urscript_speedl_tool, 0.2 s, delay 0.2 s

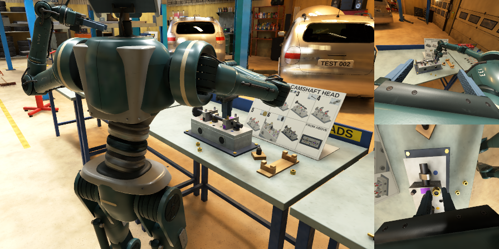R 175 400 1199, 0 100 0, -67 0 -74, 25. L -330 22 1158, 94 31 16, 17 0 -99, 110. Base. Camera 554, 0 35 94, 100 1 0

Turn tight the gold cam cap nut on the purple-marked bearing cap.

speedl(in_tool([-0.002, 0.001, 0.000, 0.00, 0.00, -1.96]), a=5) # right
rq_move(197) # right
speedl(in_tool([0.000, 0.000, 0.000, 0.00, 0.00, 0.00]), a=5) # left
rq_move(0) # left
set_base([0.000, 0.000, 0.00])
